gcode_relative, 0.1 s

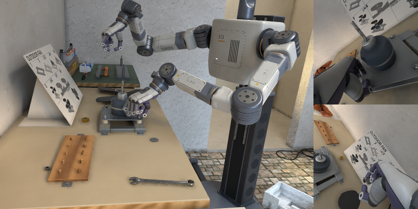R 546 -316 257, 0 0 -100, 100 5 0, 10, tips 17 29 107, 17 65 108, 6 44 74, -10 40 66, -21 39 60. L 568 -44 32, 14 -2 -99, -97 19 -14, 6, tips 20 -31 106, 18 -61 107, 6 -44 74, -10 -40 66, -21 -39 59. Base. Camera 1068 816 414, -55 -78 -31, -83 55 6

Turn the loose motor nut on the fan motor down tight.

T1 G91 G1 X0.0 Y0.0 Z0.0 A0.0 B0.0 C0.0 S10.5
T2 G91 G1 X1.0 Y3.3 Z-0.2 A0.0 B0.0 C0.0 S7.2
